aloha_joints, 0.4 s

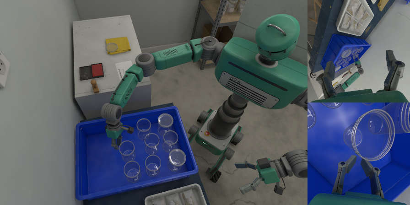R joints 82 41 100 59 -88 -71 89, 706 -380 97, 27 26 -93, 91 23 34, 15. L joints 152 21 18 121 113 -14 -19, 547 143 270, 58 -60 -55, 80 28 53, 116. Torso joints 232. Base. Camera 896 -27 1044, -45 -33 -83, -61 79 2
[2.644, 0.373, 0.307, 2.108, 1.975, -0.249, -0.324, 1.00, 1.430, 0.719, 1.754, 1.030, -1.527, -1.244, 1.558, 0.13, 0.232, 0.000, 0.000, 0.000]

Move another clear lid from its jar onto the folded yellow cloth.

[2.644, 0.374, 0.308, 2.108, 1.974, -0.248, -0.324, 1.00, 1.569, 0.731, 1.739, 1.046, -1.485, -1.363, 1.589, 0.13, 0.232, 0.000, 0.000, 0.000]
